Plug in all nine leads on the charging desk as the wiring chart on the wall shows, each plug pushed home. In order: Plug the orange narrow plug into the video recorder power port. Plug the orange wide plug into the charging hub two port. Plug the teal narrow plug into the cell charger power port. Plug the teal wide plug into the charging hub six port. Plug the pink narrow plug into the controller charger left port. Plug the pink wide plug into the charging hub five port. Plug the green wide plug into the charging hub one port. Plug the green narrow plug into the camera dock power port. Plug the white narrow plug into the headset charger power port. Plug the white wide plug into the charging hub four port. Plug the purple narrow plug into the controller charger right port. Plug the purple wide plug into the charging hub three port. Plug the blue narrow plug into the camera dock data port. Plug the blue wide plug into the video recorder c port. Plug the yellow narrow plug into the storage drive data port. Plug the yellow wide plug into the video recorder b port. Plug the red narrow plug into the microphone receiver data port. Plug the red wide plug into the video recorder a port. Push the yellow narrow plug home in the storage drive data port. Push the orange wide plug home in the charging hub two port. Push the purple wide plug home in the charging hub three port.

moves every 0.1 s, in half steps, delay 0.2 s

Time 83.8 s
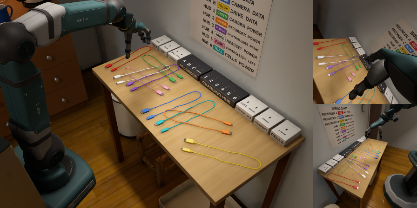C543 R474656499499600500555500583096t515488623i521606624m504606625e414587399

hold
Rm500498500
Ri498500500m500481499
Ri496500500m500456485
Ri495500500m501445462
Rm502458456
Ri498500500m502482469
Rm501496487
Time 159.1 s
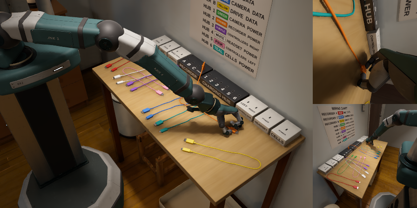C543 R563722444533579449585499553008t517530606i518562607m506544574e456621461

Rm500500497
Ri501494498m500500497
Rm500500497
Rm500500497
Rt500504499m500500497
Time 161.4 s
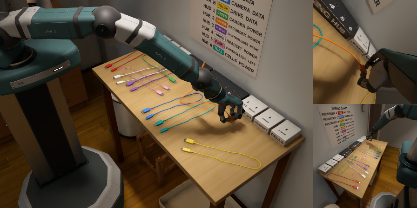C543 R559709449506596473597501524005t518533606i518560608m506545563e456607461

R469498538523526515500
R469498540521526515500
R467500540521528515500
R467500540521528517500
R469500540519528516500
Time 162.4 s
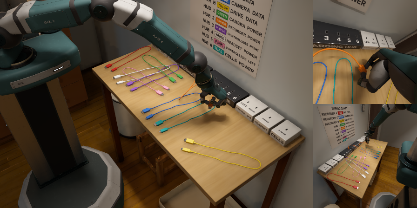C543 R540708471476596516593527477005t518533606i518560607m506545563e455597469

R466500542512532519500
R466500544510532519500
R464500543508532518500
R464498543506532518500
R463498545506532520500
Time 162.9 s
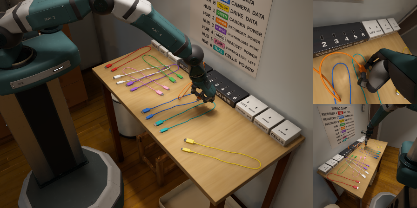C543 R531708483468588535577546455005t518532606i518560607m506545563e454594474

R465500546504532519500
R465500546502532519500
R463500545500532520500
R461498545498532520500
R463498545496532520500t500503498i501495498
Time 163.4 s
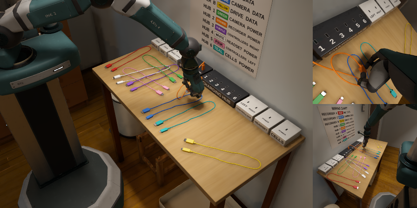C543 R521708496466581548551559437005t518532606i518560607m506545563e453592480

R463498547494532519500
R463500547492532519500
R463500547490530518500t499503499
R461498547490530518500
R461498547486530517500
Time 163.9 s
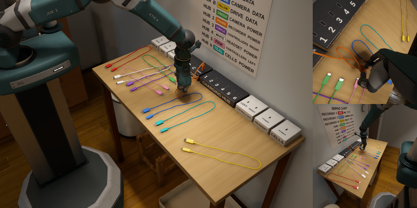C543 R511708509468578554519561423005t518532606i518560608m506545563e452592488

R461498547484530517500
R460500549482530516500
R462500549480528516500t500503498
R462500549479526514500
R461498547477526513500
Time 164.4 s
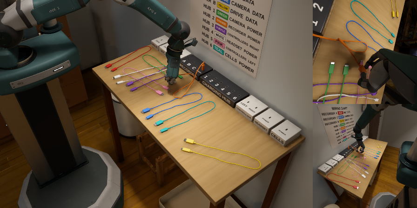C543 R500707522471581552487550414005t517532607i518560608m506545563e450594498

R461498547475526513500
R463498547473524510500
R463500547474524508500
R463502547472522508500
R463506547470520508500
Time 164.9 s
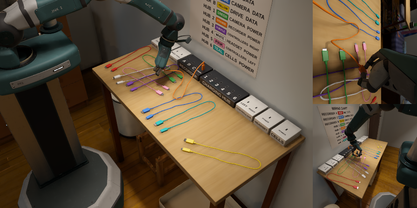C543 R490707535473588539462527412005t517532607i518560608m506545563e446601509

R465516546470520506500
R471538537473516502500t501505497i501494497
R478556526479512502500
R489556512t500507496i501493496
R498546502i501492496
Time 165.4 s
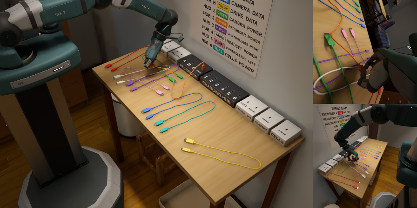C543 R481713546475595519446502416005t518532606i518560608m506545563e442620519

R501532496
R500522498t500503498i501495498
R502512500t501504498
Rt501504499i501494498
Rt501505498i501493497
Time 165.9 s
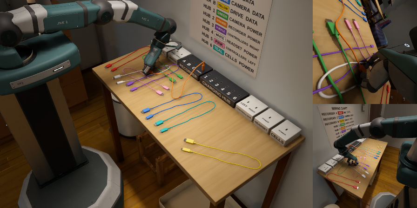C543 R480722546475595516444500417005t517533606i518561608m506545563e441630519

Rt501506498i501492497
R500506498500500500500t501507497i502491496
R500504498
R500502500t501503499i501496498m500499503
R500498500t500496502i499504500m500500506
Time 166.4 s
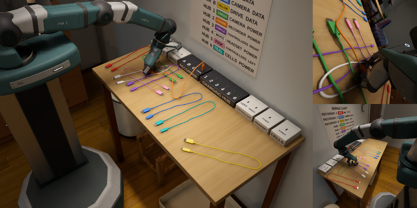C543 R480722546475595516444500417005t517533606i518561608m506545563e441630519

Rt500494501i499508500m500499510
R500496498t500492501i499509500m500499508
R500486498t500494501i499506500
R503472503t499497499i499502500m500500502
R511458515
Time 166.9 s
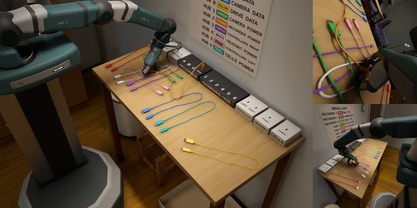C543 R480721546475595516444500417016t517525607i517569607m506543573e442627519

R514456520
R510472512
R501492504500500500500
hold
R500500500
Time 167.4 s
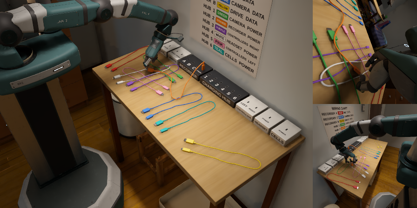C543 R482713549475596516445500417017t517524606i517570608m506544574e441626520

hold
hold
hold
hold
hold
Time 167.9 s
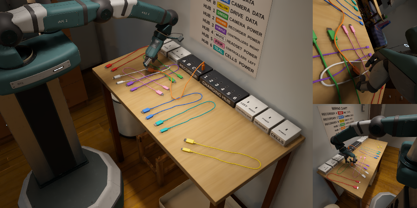C543 R482713549475596516445500417017t517524606i517570608m506544574e441627520

hold
hold
hold
R500496500513490499500t500501500i500499500
R500490498523478499500t501503500i501497499m500500498
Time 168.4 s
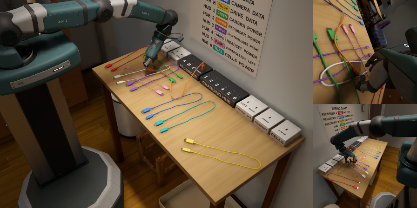C543 R482713549475596516445500417017t517524606i517570608m506544574e441627520

R498486498527474498500t500501500i500499500m500500499
R498488498527472498500m500500501
R500488500527472498500
R500488500525470497500m500500501
R498488500526470495500
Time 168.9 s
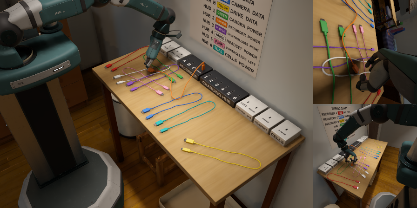C543 R482711550471590532465521409015t517526606i517568607m506543574e442607519

R498488500524470495500
R498488500522470495500
R500490500522470495500
R500490498520468492500
R498490498520468492500
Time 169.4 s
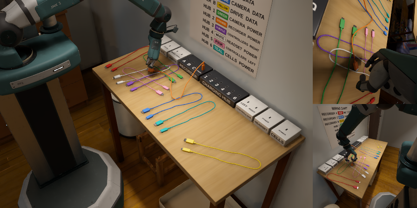C543 R482708550464584541493542409015t517525606i517568608m506543574e441595516

R498490500518468492500
R498490500518468492500
R497492497517466489500
R497494497517466489500
R496494499515466489500
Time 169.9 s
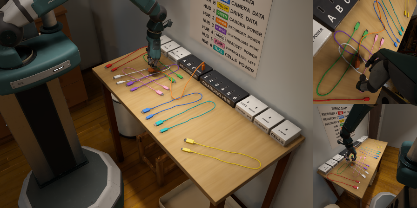C543 R481705549457579544523556421015t517525606i517568608m506543574e439586513

R496494499513466489500
R497494497513466489500
R495494497513466489500
R495496497511466488500
R495496497511466486500
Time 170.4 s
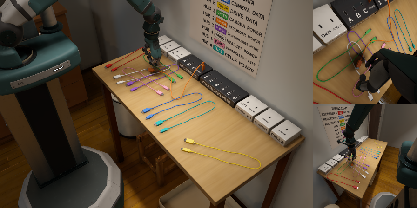C543 R480704549452578539552562441015t517525606i517568608m506543574e437579511

R493498496509466486500
R493498496507466485500
R493498496507466485500
R491498496505466485500
R491498496505466485500
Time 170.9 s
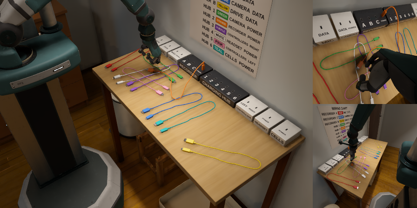C543 R478703547451582530575557467015t517525606i517568608m506543574e435574510

R491500496504466482500
R492502498504466482500
R492502498502466482500
R493502496502466482500
R493502496500466482500
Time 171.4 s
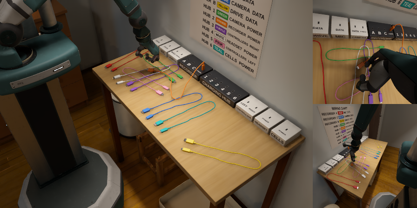C543 R476704546456588518589545496015t517525606i517568608m506543574e433570509

R494502499500466482500
R494502499500466482500
R494504499498466479500
R494504499498468479500
R494506499498468479500
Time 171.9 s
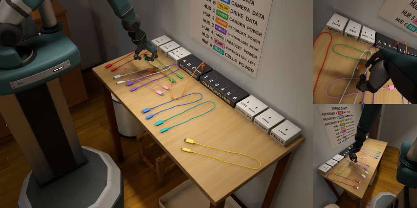C543 R475705545469595506592529525015t517525606i517568608m506543574e431569509

R496506499497468479500
R496506499497468479500
R496506499495470478500
R498508500495470478500
R498510502495470476500
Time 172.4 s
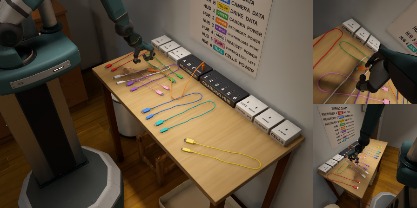C543 R475706544488599496585512551015t517525606i517568608m506543574e431569510

R498508502493470476500
R498508502493470476500
R498510500493472476500
R500510500492472474500
R500510500492472474500
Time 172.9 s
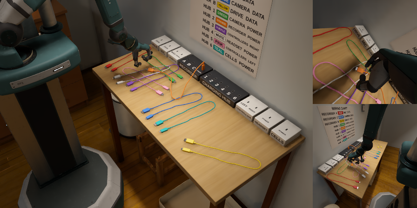C543 R476709544512599490569499572015t517525606i517568608m506543574e432572512

R498510502492474474500
R498510502490474473500
R498508500489476475500
R498506500493486484500
hold
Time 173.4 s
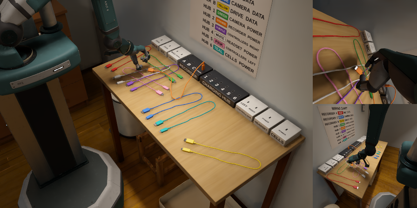C543 R477711544539591487548492588015t517525606i517568608m506543574e433577515

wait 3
R500500500500500500500
hold
hold
R519510508503504503500
R540522515505508503500
R540532513503508503500
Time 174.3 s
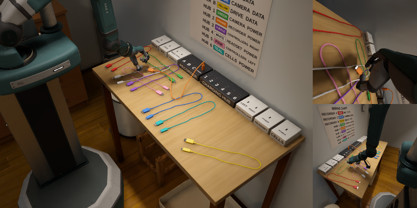C543 R478712545541591488547491588015t517525606i517568608m506543574e434579516

R529534507503506503500
R518528502
R511522498
R505516497
R502510498500500500500
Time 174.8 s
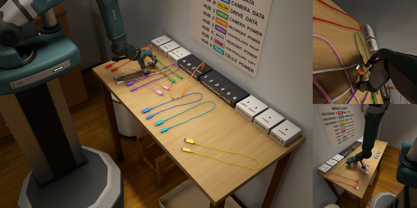C543 R485720547538592488551490585015t517525606i517568608m506543574e438587516

R500506500
R500502500
hold
Rt501499501
hold
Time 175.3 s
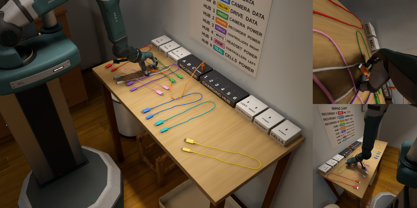C543 R486722547538592488551490585016t517525606i517568608m506543574e439588516

Rt501505500i501495500
hold
hold
Ri500495500
Ri500495500
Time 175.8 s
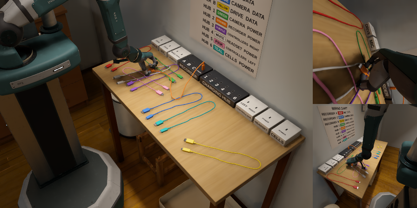C543 R486721547538592488551490585010t518529606i518564608m506543574e439588516

Rt500502500i500495500
Rt500501500i500499500
Rt500502499i500497498m500500499
Rt500504498i501495497m500500497
Rt500506498i501493497
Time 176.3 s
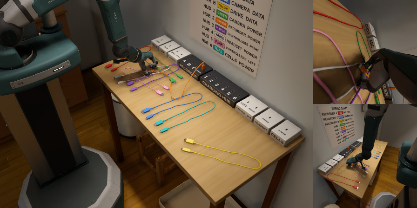C543 R486722547538592488551490585006t517531606i518561608m506543574e439588516

Rm500500497
Rm500500497
Ri501493497m500500497
Rt501505498m500500497
hold
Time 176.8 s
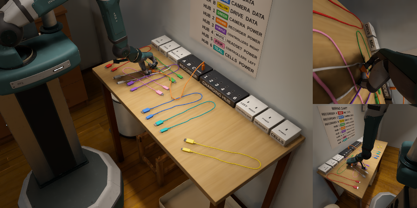C543 R486722547538592488551490585005t518532606i518560608m506543569e439588516

Ri502492496m500500497
hold
Rt500506497m500500497
hold
hold
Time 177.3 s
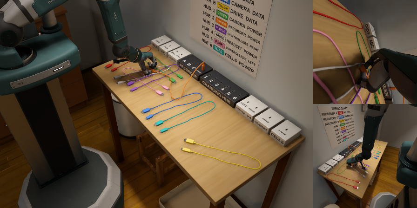C543 R486721547538592488551490585004t518532606i519560609m506544565e439588516

Rm500501498
hold
Rt500507497i501490495m500501499
Rt500509496i501489494
hold
R500496500
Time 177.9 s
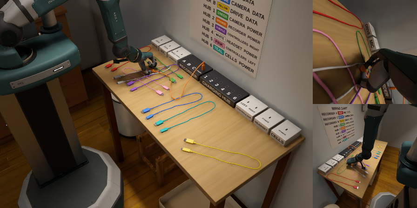C543 R486721547538592488551490585005t518532606i518560609m506545563e439588516

R500488500
R500474500496498499500
R499458496494494499500
R498438489492494498500
R495426476490494500500
